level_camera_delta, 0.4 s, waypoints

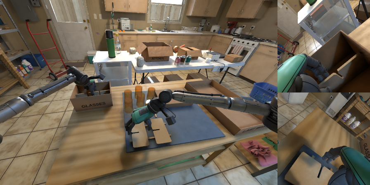R 20 446 279, -1 100 -1, -98 -1 -17, 84, tips 15 -3 124, 24 96 125, 6 96 126, -10 40 66, -21 39 60. L -283 416 523, -3 100 4, 21 5 -98, 16, tips 16 -31 125, 24 -62 125, 6 -62 126, -10 -42 64, -22 -40 58. Base. Head -14 28. Camera 490, 2 61 79, 100 -4 0

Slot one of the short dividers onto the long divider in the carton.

R500500500500500500499t500500500i500500501m500500500r500500500l500500500 L500426500500500500501t500500500i500500500m500500500r500501501l501502502
